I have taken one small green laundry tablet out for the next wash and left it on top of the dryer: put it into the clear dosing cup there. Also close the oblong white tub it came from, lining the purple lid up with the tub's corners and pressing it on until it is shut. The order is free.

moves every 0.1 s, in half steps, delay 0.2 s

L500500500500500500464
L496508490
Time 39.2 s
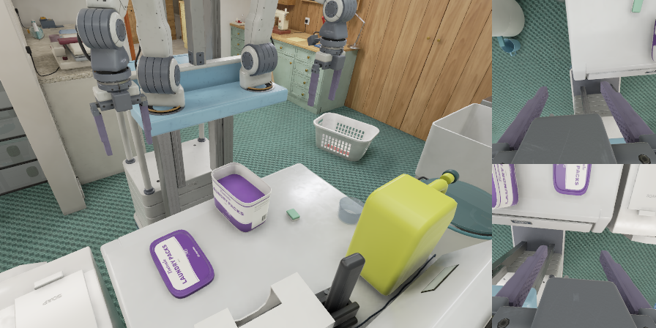C535 R434590385500600500418500443080e437486446 L559585449500600500418500443080e518487499

L491520476500502500500
L484538453500504500500
L475556433500504500500
L469570417500506500500
L466576409500506500500
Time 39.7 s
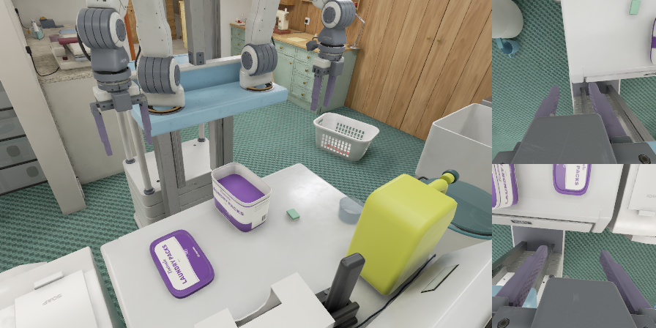C535 R434590385500600500418500443080e437486446 L558589444500600500417500444044e520487496

L466578405498506500500
L466580405498506500500
L466580405498506500500
L466580405498508500500
L466582405498508500500
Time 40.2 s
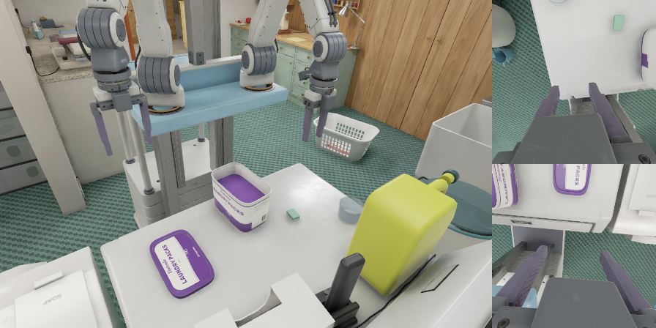C535 R434590385500600500418500443080e437486446 L551604426500600501415501448044e527493477

L466584407498508500500
L468588411498508502500
L467592415
L471594421498506500500
L473594427498506500500
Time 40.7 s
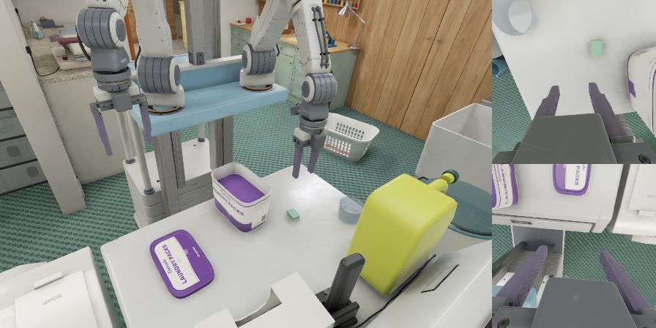C535 R434590385500600500418500443080e437486446 L543624404500600501412500453044e529506455

L478582441
L484564457498504500500
L491540474
hold
hold
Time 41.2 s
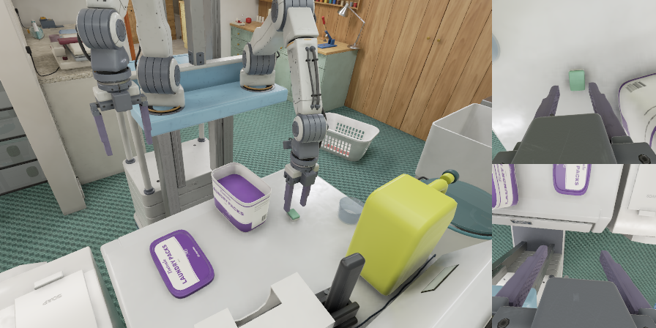C535 R434590385500600500418500443080e437486446 L538641391500600500410500456044e528522439

hold
hold
L498506500
L498514500
L498520500
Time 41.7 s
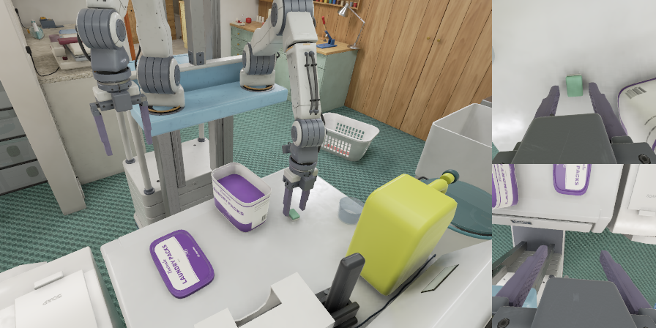C535 R434590385500600500418500443080e437486446 L538643390500600500410500456044e528524438

L500518500500502500500
L500512498
hold
hold
L500500500500500500478
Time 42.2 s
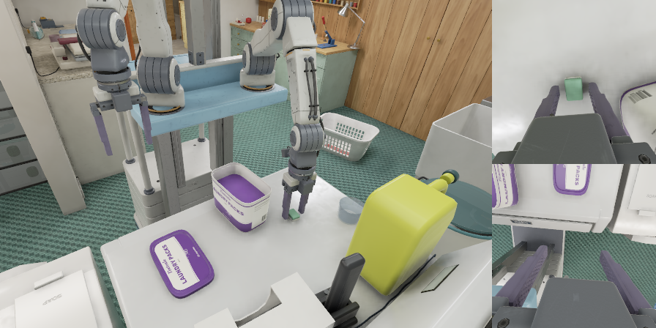C535 R434590385500600500418500443080e437486446 L538646390500600500410500457044e528526437

hold
hold
hold
hold
L500500500500500500495
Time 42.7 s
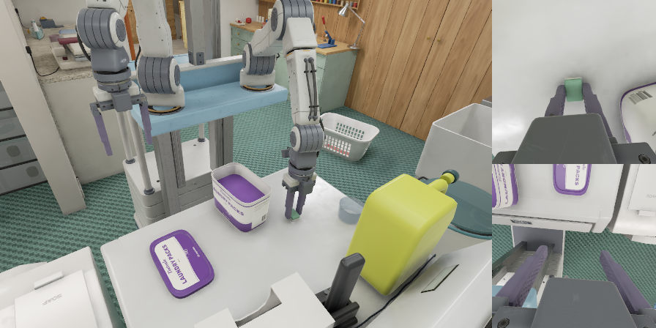C535 R434590385500600500418500443080e437486446 L538646390500600500410500457025e528527436

hold
hold
L504482500
L514464501
L544448502
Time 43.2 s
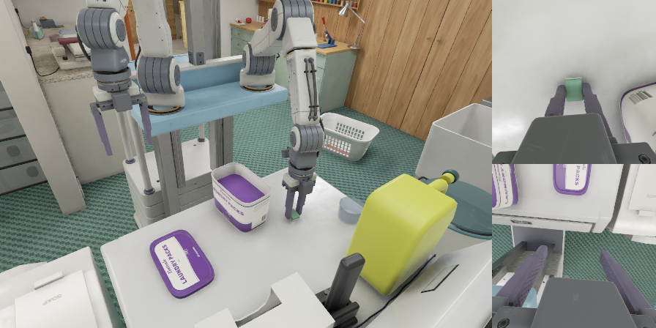C535 R434590385500600500418500443080e437486446 L538646390500600500410500457025e528527436

L574442505500502500500
L596440504
L604436504500504500500
L608438504
L612444505500504500500
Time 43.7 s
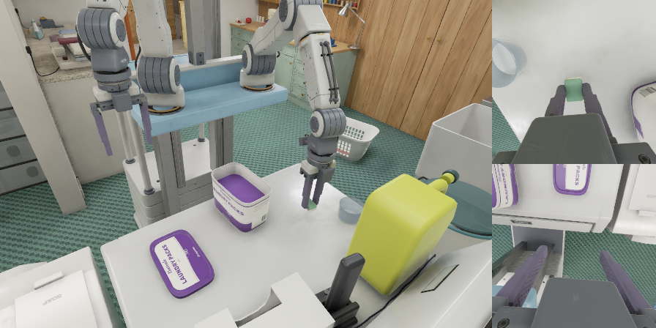C535 R434590385500600500418500443080e437486446 L550635390500600500409500458025e533522441

L610470504
L604498506502504500500
L580520505
L556526502
L528518501
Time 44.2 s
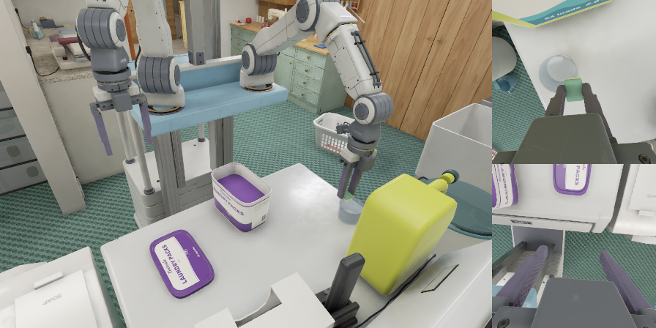C535 R434590385500600500418500443080e437486446 L573628391499600500408499460025e544522445

hold
hold
L500500500
hold
L500502498
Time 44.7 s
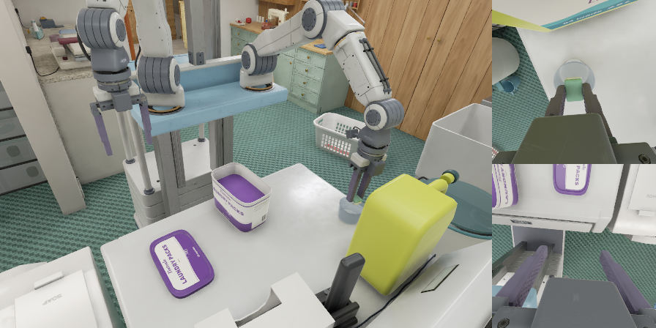C535 R434590385500600500418500443080e437486446 L579631391500600500408500461025e548527444

L500516498
L500534496
L500548498
L500554498
L498554500
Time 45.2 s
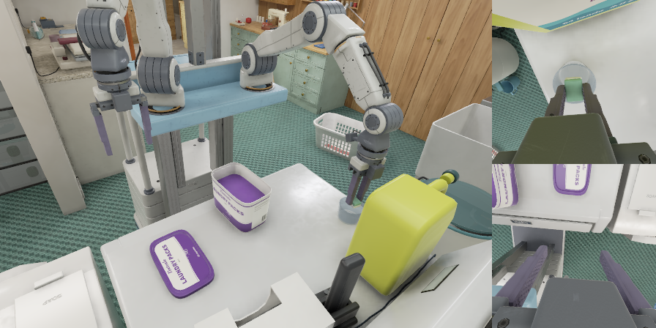C535 R434590385500600500418500443080e437486446 L579634391500600501408500461025e549528444

L500548500498500498500
L500536500
L500522500500500500510
L500512500500500500503
L500504500
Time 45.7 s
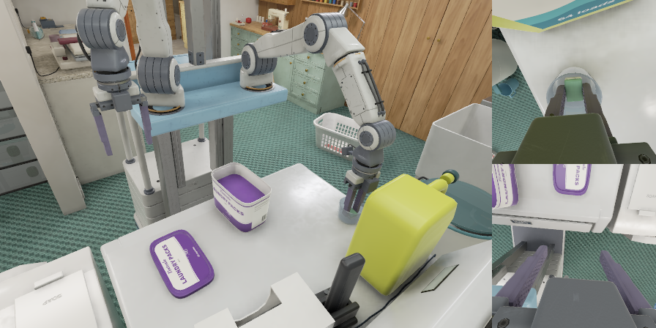C535 R434590385500600500418500443080e437486446 L579644391500600500408500461025e550534441

L500498500
L500486500
L500472500
L500458500
L500442500
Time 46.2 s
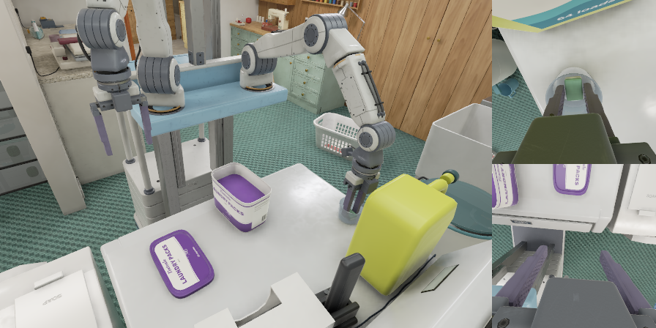C535 R434590385500600500418500443080e437486446 L579644391500600500408500461028e550535441

L500432500
L500436500
L500450500
L500472502
L500488500
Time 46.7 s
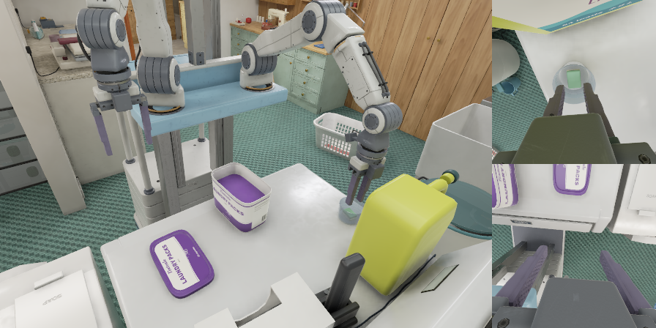C535 R434590385500600500418500443080e437486446 L579632391500600500408500461028e549528444

hold
hold
R502508492500494500474 L480492495500506500526
R507516484500484500500 L460486488500512500500
R509530470500474498500 L429476477500522500500
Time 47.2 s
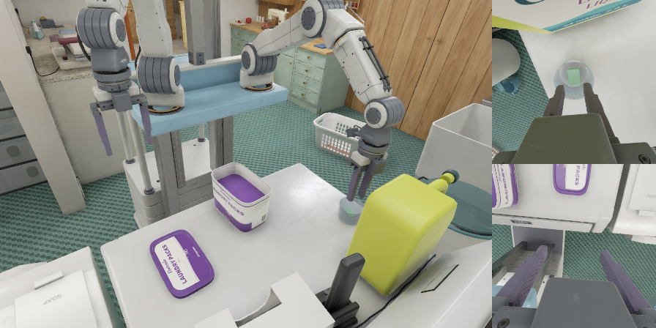C535 R434590385500600500418500443080e437486446 L579629391500600500408500461028e548526445

R514540463500464498500 L407470472500530500500
R516548455498460496500 L391464468500534502500
R516550453498456496500 L385462465498536502500
R516550453498456498500 L383462465498536502500
R518550453498456498500 L381460463498538500500
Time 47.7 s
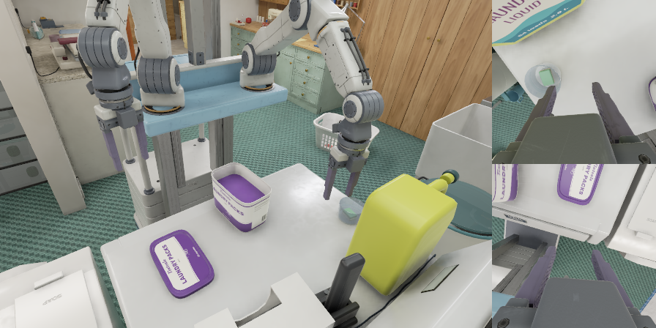C535 R437598378502600500433501426054e437488436 L561624386500600500402500479054e540521444

R518550453498456498500 L381460463500538500500
R518550451498456496500 L381460463500538500500
R516550451500456496500 L381462465500536502500
R516550453500456496500 L381462465500538502500
R516550453498456498500 L383464465498538502500
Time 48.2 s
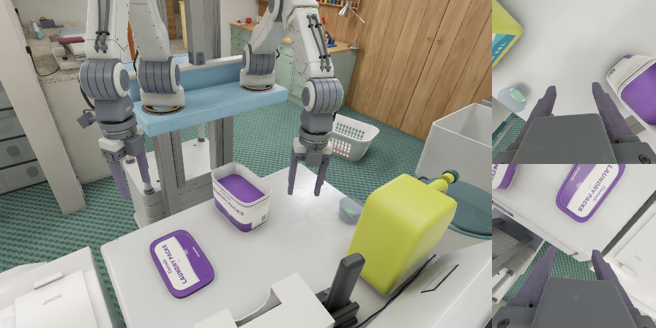C535 R441609367503600501461502408054e438493421 L536615378500600499400500507054e526517442

R518548455498456498500 L385470465498540502500
R516546459498456498500 L391484468498542500500
R514542463498456496500 L399498470500544500500
R511540466498456496500 L401518470500542500500
R511538468498456496500 L403536470500540502500
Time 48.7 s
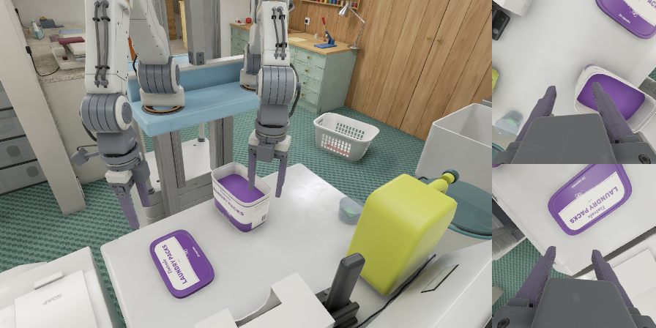C535 R444619357505600502494502400054e439500407 L511609370499600498407500536054e514519440

R513546465498456498500 L405562472498540502500
R516558457498456498500 L413582474498540502500
R518568453500454498500 L425598479498540500500
R516572453500456498500 L437608479498538500500
R514570459500456496500 L447610484498536500500
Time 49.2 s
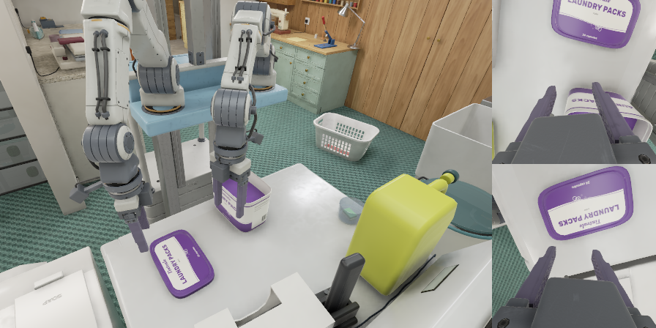C535 R447630349506600503527501404054e440509396 L491620364498600499422499563054e503529434

R513564465498460496500 L455606486498534502500
R511550472498468498500 L464586489498526502500
R507534482498476498500 L474562493498520502500
R502518490 L484534495
R500508496
